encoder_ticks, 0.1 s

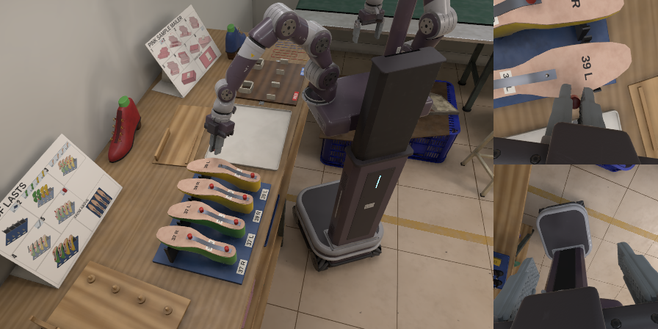R joints -11 -19 35 109 0 55 11, 321 -135 1111, 0 0 -100, 0 -100 0, 94. L joints 103 19 22 97 -21 23 44, -80 636 1027, -22 30 -93, 78 62 2, 13. Torso joints 744. Base. Camera -981 711 1946, 65 -13 -75, -25 -97 -4
1919,1833,2443,3291,2048,2674,2177,94,3224,2268,2299,3148,1804,2311,2544,13,744,0,0,2048

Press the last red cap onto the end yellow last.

1918,1834,2443,3290,2048,2673,2178,94,3274,2284,2297,3127,1798,2320,2548,0,744,0,0,2048
